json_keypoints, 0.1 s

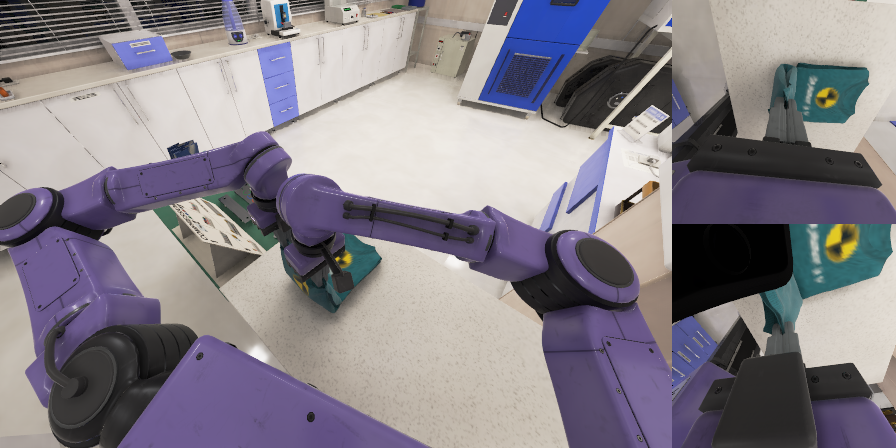R 306 141 218, 0 0 -100, 89 -45 0, 5. L 364 255 218, 0 0 -100, 89 -45 0, 4. Base. Head 22 50. Camera 121 30 639, 60 24 -77, 37 -93 0
{"right": {"points": [306.3, 141.4, 337.5, 295.0, 146.4, 217.5, 317.0, 135.3, 217.5]}, "left": {"points": [363.3, 254.8, 337.7, 374.3, 249.3, 217.7, 352.7, 260.2, 217.7]}, "base": [0.0, 0.0, 0.000], "head": [0.383, 0.872]}

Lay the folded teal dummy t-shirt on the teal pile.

{"right": {"points": [322.8, 134.9, 327.9, 313.3, 139.1, 208.0, 331.4, 130.5, 207.9]}, "left": {"points": [377.4, 250.3, 327.6, 386.7, 245.9, 207.7, 368.7, 254.6, 207.6]}}
